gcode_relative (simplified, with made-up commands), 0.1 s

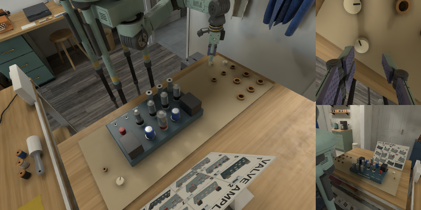R 535 261 82, 0 -1 -100, 49 -87 1, 43. Base. Camera 925 -459 655, -50 38 -77, 71 70 -12

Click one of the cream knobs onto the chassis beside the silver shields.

G91 G1 X0.5 Y2.2 Z-4.1
